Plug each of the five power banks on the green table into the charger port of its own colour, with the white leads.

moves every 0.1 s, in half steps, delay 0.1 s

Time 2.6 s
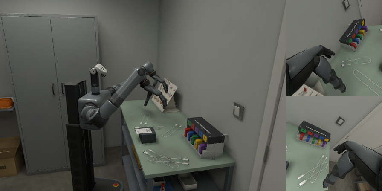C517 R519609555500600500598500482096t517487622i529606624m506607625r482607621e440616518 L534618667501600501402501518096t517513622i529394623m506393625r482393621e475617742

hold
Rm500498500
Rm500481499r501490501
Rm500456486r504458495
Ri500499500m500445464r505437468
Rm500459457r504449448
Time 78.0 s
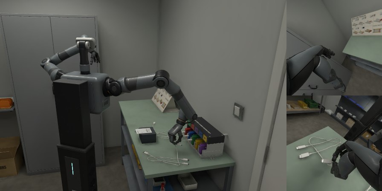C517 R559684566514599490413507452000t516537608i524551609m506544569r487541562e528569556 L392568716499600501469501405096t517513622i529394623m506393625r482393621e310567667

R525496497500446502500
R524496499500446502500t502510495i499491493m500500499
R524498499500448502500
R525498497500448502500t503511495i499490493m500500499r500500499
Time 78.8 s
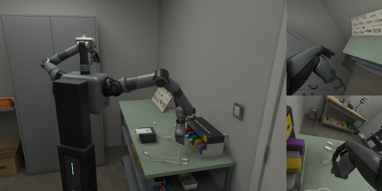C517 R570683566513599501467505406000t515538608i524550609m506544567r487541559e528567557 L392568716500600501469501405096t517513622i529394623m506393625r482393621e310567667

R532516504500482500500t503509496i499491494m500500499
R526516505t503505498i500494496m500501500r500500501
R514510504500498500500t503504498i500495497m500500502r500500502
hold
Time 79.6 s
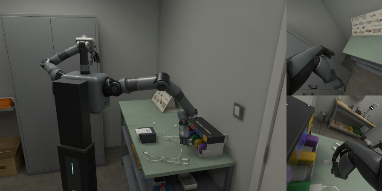C517 R576687567512599503478505403000t516537608i524551610m506543570r487541562e529573557 L392568716500600501469501405096t517513622i529394623m506393625r482393621e310567667

Rt503507497i500493495m500500499r500500499
hold
Rt503509496i500492494
hold
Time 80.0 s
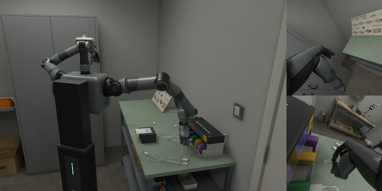C517 R576687567512599503478505403000t516537608i524551609m506543569r487541562e529573557 L392568716499600501469501405096t517513622i529394623m506393625r482393621e310567667

Rt503510495i499490493m500501499r500500499
hold
hold
Rt503511494i499489492m500500498r500500498
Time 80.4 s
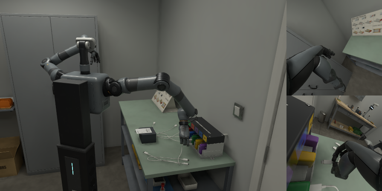C517 R576687567512599503478505403000t515537608i524550609m506544568r487541561e529573557 L392568716499600501469501405096t517513622i529394623m506393625r482393621e310567667

R502500498504500500500
R506502499512502503500t504513493i499488491
R510502497517504506500
R512502497521506506500t504509496i500491494
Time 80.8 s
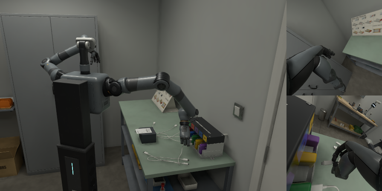C517 R577687567510599510476512404000t515538607i524550609m506544566r487541559e529572557 L392568716500600501469501405096t517513622i529394623m506393625r482393621e310567667

R514500498520504504500t503506497i499493495
R516500500512502501500t503504499i500495497m500500502r500500501
R518500502506500501500m500500503r500500502
R515500506
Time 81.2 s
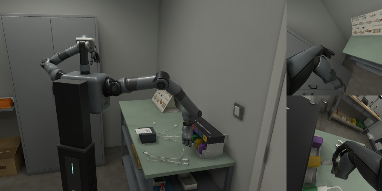C517 R581687567508598519474520406000t515537608i524550610m506544568r487541560e529572556 L392568716500600501469501405096t517513622i529394623m506393625r482393621e310567667

R513500506
R515500506t503506497i500494496r500500501
R515498506
Rt503507497i499492495
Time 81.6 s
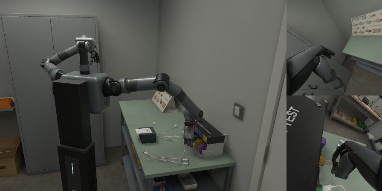C517 R582687568507598519474520406000t515537608i524551610m506544569r487541561e529574556 L391568715500600501469501405096t517513622i529394623m506393625r482393621e310567667

hold
R510502505t503508496i499491494m500500499r500500499 L504500502
hold
R510500505501500494500t503509495i499490493 L502500500
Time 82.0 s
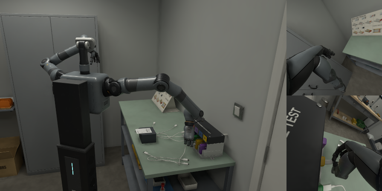C517 R583687568507598519474520406000t515538608i524551610m506544568r487541561e529574556 L391568716500600501469501405096t517513622i529394623m506393625r482393621e310567667

R511500507504500486500
R515500508504500480500t504510495i499489493m500500499r500500499
R517498508504500480500t503506497i499492495
R519498510504500486500t503504498i500494496r500500501
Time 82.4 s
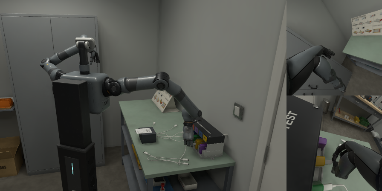C517 R583688568518596521476525406000t515538608i524551610m506544568r487541560e528571556 L391568715500600501469501405096t517513622i529394623m506393625r482393621e310567667

R527496513m500500502
R529496513
hold
R525498509m500500501r500499502
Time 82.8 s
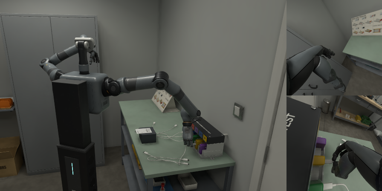C517 R583687569520596521476526406000t515539608i524553610m506544569r487541561e528571556 L390568715500600501469501405096t517513622i529394623m506393625r482393621e310567667

R520498504
R514498502
R508498499
R506498497
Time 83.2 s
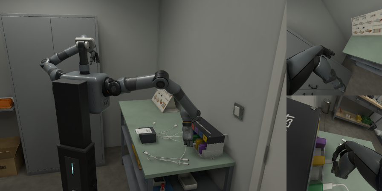C517 R583687569520595522476527407000t515538608i524552610m506544570r487540563e528569557 L391568716500600501469501405096t517513622i529394623m506393625r482393621e310567667

L504500500
hold
R506498501
Rt503505497i500492495r500501499
Rt503504497i500494496
Rt502498499i500502498m500500502r500500501
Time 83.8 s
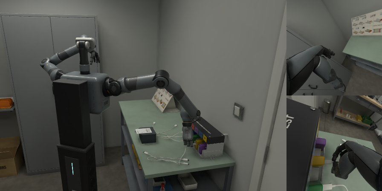C517 R583687568520595522477527407000t515538608i524551609m506544570r487541562e528569557 L391568716500600501469501405096t517513622i529394623m506393625r482393621e310567667

Rt502492501i501511499m500500504r500499504
Rt502490500i501514500m500500505r500499504 L502500500
Rt501490501i501513501
Rt501491500i500506500
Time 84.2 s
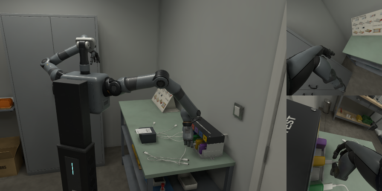C517 R584687568521595522477527407008t516529607i526565609m506544575r487540566e528569556 L391568716500600501469501405096t517513622i529394623m506393625r482393621e310567667

Rt501495501i500501500
Rt501500500
R494496499t500502500
R486488496
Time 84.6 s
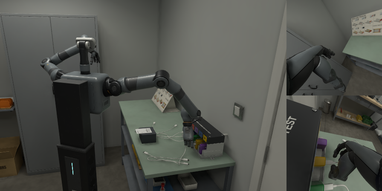C517 R584687568521595522477527406013t518526608i526566609m506544575r487540566e528568557 L392568716499600501469501405096t517513622i529394623m506393625r482393621e310567667

R479476494
R471464491498502500500
R464470482496514498500
R454492465492534495500
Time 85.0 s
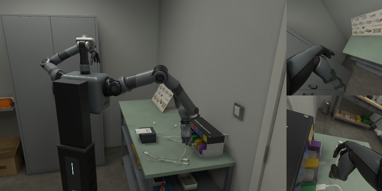C517 R578681566523595520473526407012t517527608i526566609m506544575r487540566e525559559 L392568716499600501469501405096t517513622i529394623m506393625r482393621e310567667

R447516450489548495500
R450532444487556494500
R454536445487556494500
R459534451486550496500
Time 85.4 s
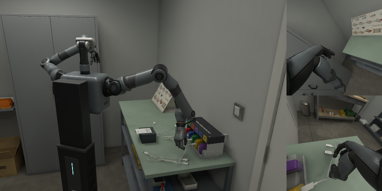C517 R568686554532595501441520422012t517527608i526566609m506544575r487540566e526562558 L392568716499600501469501405096t517513622i529394623m506393625r482393621e310567667

R464532460488542499500
R471532469492532499500
R482530478494522499500
R491528489496512500500
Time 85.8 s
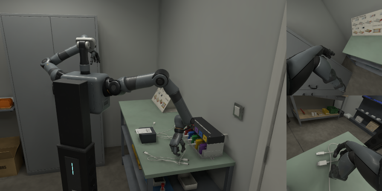C517 R562693546531594486423516438012t517527608i526566609m506544575r487540566e528569555 L392568716500600501469501405096t517513622i529394623m506393625r482393621e310567667

R498520498
hold
hold
hold
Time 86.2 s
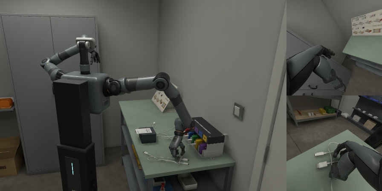C517 R561696546531594485422516439012t517527608i526566609m506544575r487540566e528572554 L392568716499600501469501405096t517513622i529394623m506393625r482393621e310567667

R498500500
hold
R504506496
R513512491
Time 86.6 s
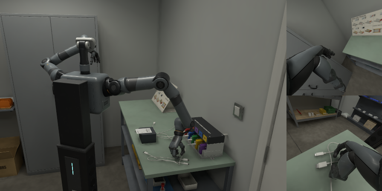C517 R562696545531594485422516439012t517527608i526566609m506544575r487540566e528572554 L392568716500600501469501405096t517513622i529394623m506393625r482393621e310567667

R513518489
R507520495
R502516498
R500508500
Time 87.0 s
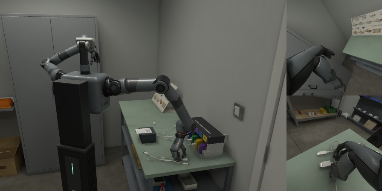C517 R563700544531594485422516439012t517527608i526565609m506544575r487540566e529577553 L392568716500600501469501405096t517513622i529394623m506393625r482393621e310567667

hold
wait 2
Rt500504500i500496501
hold
Ri500496501
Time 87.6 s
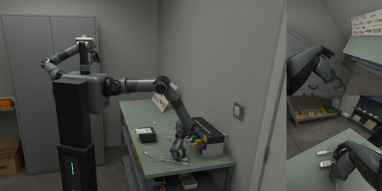C517 R563700544531594485422515439010t517528608i526564609m506544575r487540566e529577553 L392568716500600501469501405096t517513622i529394623m506393625r482393621e310567667

Rt500503500i500501500
hold
Rt500502500 L502500500
R502502502t500502500
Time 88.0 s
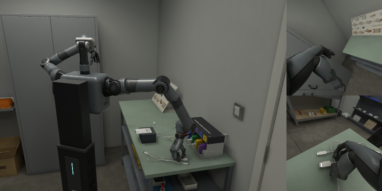C517 R563700544531594485422516439007t517531608i526564609m506544575r487540566e529577553 L392568716500600501469501405096t517513622i529394623m506393625r482393621e310567667

Rt500503500
R500502500
hold
Rt500503499
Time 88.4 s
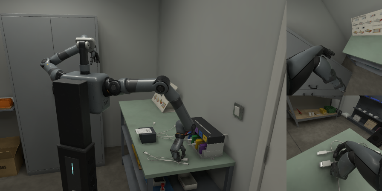C517 R563700544531594485422516439004t517534608i526565609m506544575r487540566e529577553 L391568716500600501469501405096t517513622i529394623m506393625r482393621e310567667

hold
Rt500502500
Rt501500499i500497499m500500499
Rt501501499i500496499m500500498r500500499
Rm500500497r500500498
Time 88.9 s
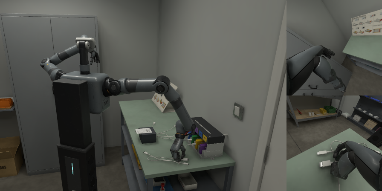C517 R563700544531594485422516439003t517535607i525563608m506544574r487540566e529577553 L391568716500600501469501405096t517513622i529394623m506393625r482393621e310567667

R502498500
R502488500t500502499i500498499m500500497r500500498
R508478497i500498499m500500497r500500498
R521470494t500502499i500498499m500500497r500500497
